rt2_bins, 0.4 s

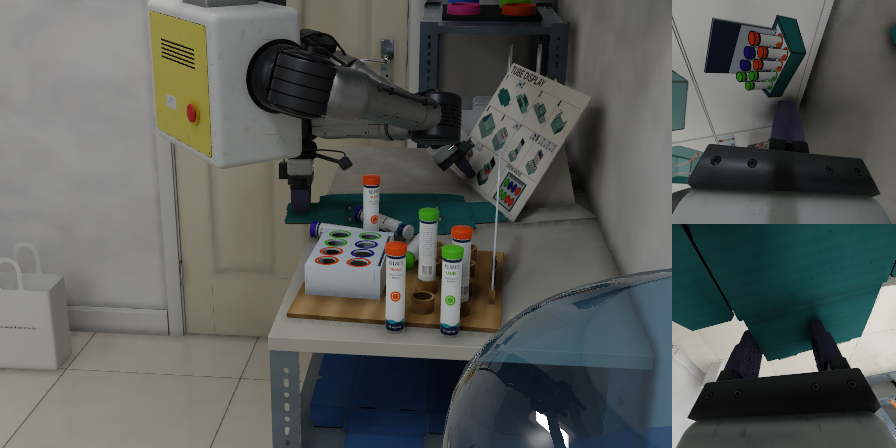R 222 107 872, -9 -13 -99, -54 -83 15, 61. L 646 46 895, 58 -22 -79, -73 28 -62, 0. Base. Camera -741 -1607 1528, 49 80 -34, 85 -52 0

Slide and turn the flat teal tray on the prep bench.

0 128 128 128 128 128 128 92 128 128 128 128 128 128 255 128 128 128
